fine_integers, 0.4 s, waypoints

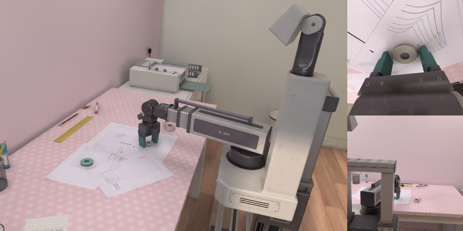R 507 -113 15, 0 -1 -100, -55 -83 0, 67. Camera 144 1109 724, 18 -90 -40, -97 -23 8
50723,-11269,1472,30035,-9078,76,6685

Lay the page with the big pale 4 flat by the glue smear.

50723,-11274,2938,30036,-9075,-58,6685
